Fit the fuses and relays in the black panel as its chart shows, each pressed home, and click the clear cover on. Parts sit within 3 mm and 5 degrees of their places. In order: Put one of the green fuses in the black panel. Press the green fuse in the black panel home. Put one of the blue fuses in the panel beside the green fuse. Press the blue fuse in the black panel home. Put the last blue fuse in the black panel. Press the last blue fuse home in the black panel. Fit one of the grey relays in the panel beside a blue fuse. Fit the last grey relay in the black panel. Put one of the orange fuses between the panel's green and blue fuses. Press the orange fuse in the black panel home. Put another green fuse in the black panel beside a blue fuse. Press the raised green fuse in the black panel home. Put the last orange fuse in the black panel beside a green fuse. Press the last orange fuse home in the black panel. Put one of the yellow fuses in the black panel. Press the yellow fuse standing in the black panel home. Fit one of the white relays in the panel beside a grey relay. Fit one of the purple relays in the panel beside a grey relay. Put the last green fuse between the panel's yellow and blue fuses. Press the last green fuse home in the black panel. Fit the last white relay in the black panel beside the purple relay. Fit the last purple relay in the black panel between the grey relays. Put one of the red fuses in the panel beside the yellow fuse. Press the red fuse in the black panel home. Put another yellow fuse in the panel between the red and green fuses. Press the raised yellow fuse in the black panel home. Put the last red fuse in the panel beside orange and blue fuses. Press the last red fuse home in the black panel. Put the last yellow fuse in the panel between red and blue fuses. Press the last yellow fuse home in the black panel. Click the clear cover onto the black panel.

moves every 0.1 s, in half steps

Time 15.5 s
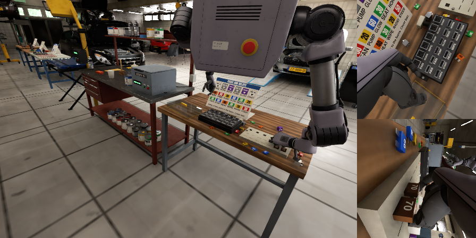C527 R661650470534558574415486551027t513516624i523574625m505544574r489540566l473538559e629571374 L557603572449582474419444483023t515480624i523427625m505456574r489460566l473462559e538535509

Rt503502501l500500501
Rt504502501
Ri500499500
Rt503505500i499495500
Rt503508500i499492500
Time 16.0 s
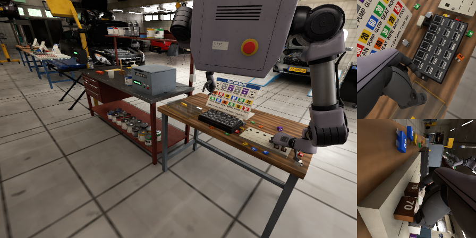C527 R661650470534558574415486551024t512519624i523572626m505544574r489540566l473538560e629571374 L557603572449582474419444483023t515480624i523427625m505456574r489460566l473462559e538535509

Rt503511500i499490500
Rt503511500i500494500
Rt502505500i499493499
Rt502500500i500495499
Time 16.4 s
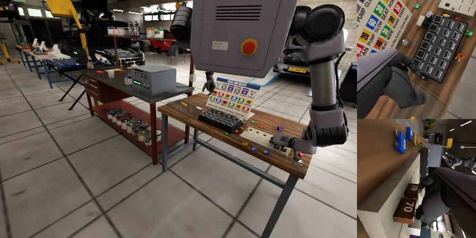C527 R660650470533558574415485550013t513528625i522569626m505544574r489540566l473538560e629571374 L557603572448582474419444483023t515480624i523427625m505456574r489460566l473462559e538535509

Rt503509497i499485496m500500499r500500499l500500499
Rt503520493i498475491m500500497r500500497l500500497
Rt504527490i497468487
Rm500500497r500500497l500500498
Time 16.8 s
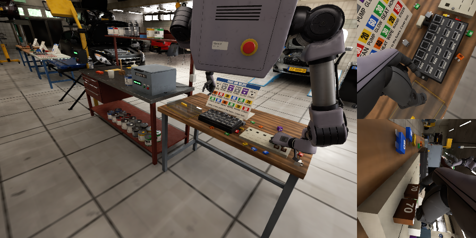C527 R660650470533558574415485550009t512531623i522568626m505544571r489540563l473538557e629571374 L557603572448582474419444483023t515480624i523427625m505456574r489460566l473462559e538535509

Rt505523491m500500497r500500497l500500498
Rt506523492m500500497l500500498
R506498499i498470488m500500497r500500497l500500498
R506490499t507522492m500500497l500501498
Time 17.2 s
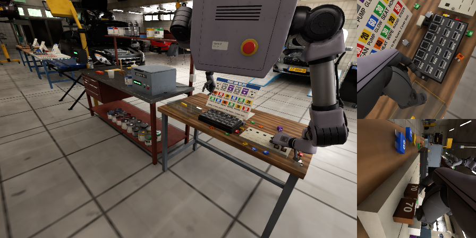C527 R660649470533559574415485550009t511530623i522566626m505544567r489540560l473538554e630571374 L557603572448582474419444483023t515480624i523427625m505456574r489460566l473462559e538535509

R504478499t507522492i498473489m500500497r500501497l500501498
R496470503498500502500t506515495i498481493m500500497r500501497l500501498
R485470517490500520500t505507499i499489497m500500497l500501498
R474472534479498541500i499490497m500501498r500501498l500501498
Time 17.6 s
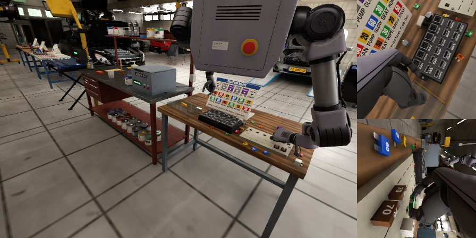C527 R658644472527566570417479551012t514527624i522565626m505544564r488541556l472539552e629570371 L557603572448582474419444483023t515480624i523427625m505456574r489460566l473462559e538535509

R466470547471498552500t504511498i499489497
R464470548464498556500t502511497i499491497m500501499r500502499l500501499
R462470548455500553500t502512497i499490497r500501500
R461470552447504553500t502513497i499489497
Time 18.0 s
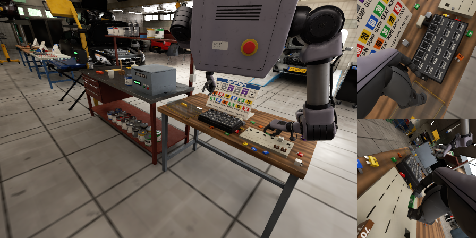C527 R649638482495588547428464560013t514528624i522566626m505545562r488543555l472540551e629573383 L557603572448582474419444483023t515480624i523427625m505456574r489460566l473462559e538535509

R460470555440510548500t503517495i499484495
R458470557433512545500t503514496i499486496
R456472557432516537500t503517495i499483494
R458472557428520530500t503519494i498480493
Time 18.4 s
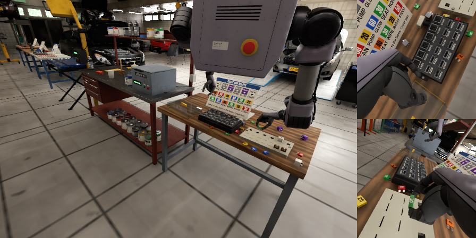C527 R639632493467594502446479582012t513528624i522566626m505545562r488543556l472540551e626574406 L557603572448582474419444483023t515480624i523427625m505456574r489460566l473462559e538535509

R457474553427524522500t503522493i498478492
R461476550430526515500t505525491i498475490
R467482541443524509500t506527490i498473489
R477488529460518504500i498474489
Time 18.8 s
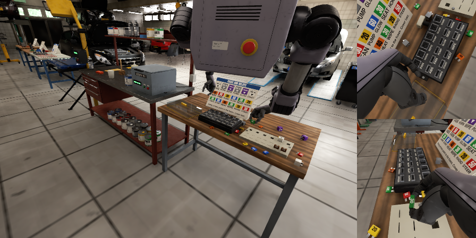C527 R630627501454582467463516591011t512529624i522565625m505545562r488543556l472540551e621568429 L557603572448582474419444483023t515480624i523427625m505456574r489460566l473462559e538535509

R488494512478510500500t506523492i498477491
R496498503t506519494i498480493
Rt506510498i499488497
Rt505509498i499489497
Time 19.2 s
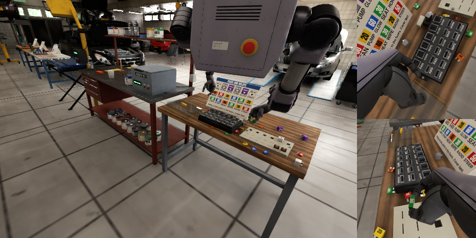C527 R629626502453580463465522591012t514528624i522566626m505545562r488543556l472540551e620566433 L557603572448582474419444483023t515480624i523427625m505456574r489460566l473462559e538535509

Ri499489497 B500501501
Ri499490497 B502504510
B505511526
Rt502511497i499489497 B508518543
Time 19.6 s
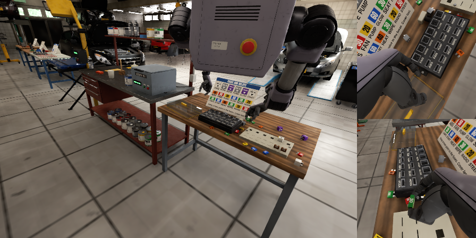C527 R623626508455580461461522589013t514528624i522566626m505545562r488543556l472540551e617566437 L547603574450582471420444479023t515480624i523427625m505456574r489460566l473462559e533535510

B511524556
Rt502512497i499488496 B512527561
Ri499487496 B511527561
B510523554
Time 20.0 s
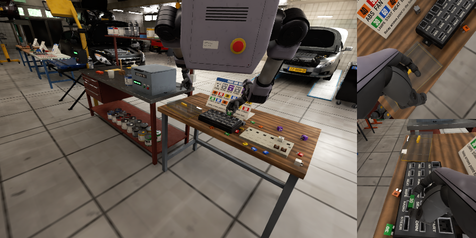C527 R594626530463580453445522580012t514528624i522566626m505545562r488543556l472540551e603566458 L508603581456582463425444465024t515480624i523427625m505456574r489460566l473462559e507535515

Rt502513496 B508518542
R504500499 B504510525
Rt502513497
hold
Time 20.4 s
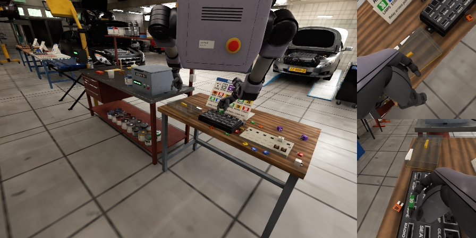C527 R584627536467580451440522577012t513528624i522566626m505545562r488543556l472540551e595566467 L494603581459582460428444460024t515480624i523427625m505456574r489460566l473462559e494535515

hold
hold
hold
hold
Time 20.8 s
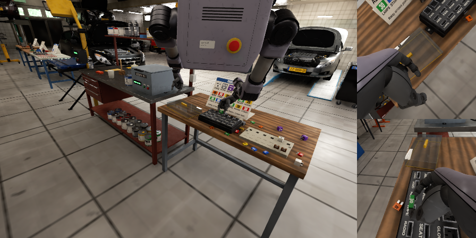C527 R584626535466580451440522577012t513528624i522566626m505545562r488543556l472540551e595566466 L495603581458582460428444460024t515480624i523427625m505456574r489460566l473462559e495535515

R496538499502504498500
R489570498503508495500
R491560496503506495500t504514496i499486496
R498530498t504517495i499483495
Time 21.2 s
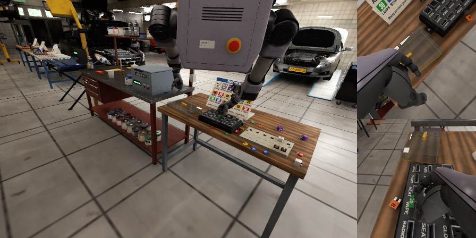C527 R583637535466582453443522579012t513528624i522566626m505545562r488543556l472540551e594566467 L495603581458582460428444460024t515480624i523427625m505456574r489460566l473462559e495535515

R500512500t504520494i498481493
R498506498t503512497i499487496
R498504498i499488496
R502504500
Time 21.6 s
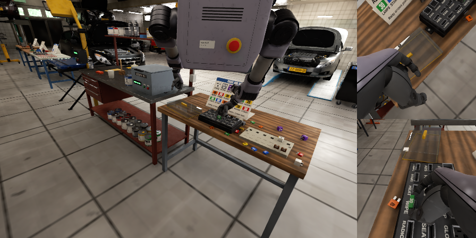C527 R582639535467582454443522580012t513528624i522566626m505545562r488543556l472540551e594566467 L495603581458582460428444460024t515480624i523427625m505456574r489460566l473462559e495535515

hold
R500502500
R498502498t503513496i499486496
hold
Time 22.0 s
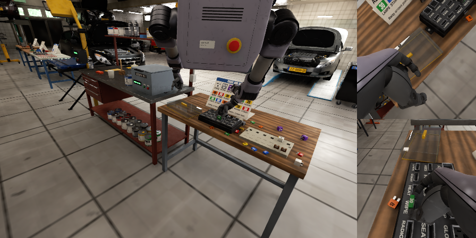C527 R583639535467582454443522580012t514528624i522566626m505545562r488543556l472540551e594566467 L495603581458582460428444460024t515480624i523427625m505456574r489460566l473462559e495535515

hold
Rt503514496
R500502500
R500502502
R501502504
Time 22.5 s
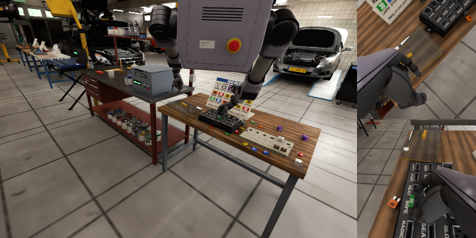C527 R583639535467582454443522580012t514528624i522566626m505545562r488543556l472540551e594566468 L495603581458582460428444460024t515480624i523427625m505456574r489460566l473462559e495535515

R498502500502502502500t503517496i499484495
R495502497505502505500t503520494i498481493
R497504496507500507500t503524492i498479492
R504504499508500509500t504527491i498477491
